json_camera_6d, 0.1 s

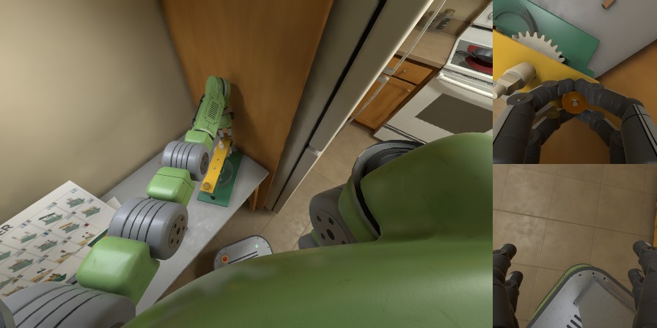R 313 692 865, 37 69 62, -49 71 -50, 126, tips 18 -74 147, 18 74 147, -18 74 147, -18 -74 147. L -101 -140 803, 0 50 86, -21 -84 49, 0, tips 19 6 145, 18 -7 145, -18 -6 145, -18 7 145. Base. Head -20 60. Camera 1660, 0 -50 -87
{"right": {"position": [0.313, 0.692, 0.865], "rotation": [0.786, 0.120, -0.607, -0.495, 0.710, -0.501], "gripper": 0.126, "thumb": [0.018, -0.074, 0.147], "index": [0.018, 0.074, 0.147], "middle": [-0.018, 0.074, 0.147], "ring": [-0.018, -0.074, 0.147]}, "left": {"position": [-0.101, -0.140, 0.803], "rotation": [-0.977, 0.186, -0.106, -0.214, -0.845, 0.491], "gripper": 0.000, "thumb": [0.019, 0.006, 0.145], "index": [0.018, -0.007, 0.145], "middle": [-0.018, -0.006, 0.145], "ring": [-0.018, 0.007, 0.145]}, "base": [0.000, 0.000, 0.000], "head": [-0.348, 1.048]}

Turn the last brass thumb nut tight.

{"right": {"position": [0.313, 0.692, 0.864], "rotation": [0.786, 0.120, -0.607, -0.495, 0.710, -0.501], "gripper": 0.126, "thumb": [0.018, -0.074, 0.147], "index": [0.018, 0.074, 0.147], "middle": [-0.018, 0.074, 0.147], "ring": [-0.018, -0.074, 0.147]}, "left": {"position": [-0.102, -0.140, 0.802], "rotation": [-0.964, -0.230, 0.132, 0.265, -0.838, 0.478], "gripper": 0.000, "thumb": [0.018, 0.001, 0.142], "index": [0.018, 0.002, 0.141], "middle": [-0.018, 0.004, 0.141], "ring": [-0.018, -0.003, 0.141]}, "base": [0.000, 0.000, 0.000], "head": [-0.348, 1.048]}
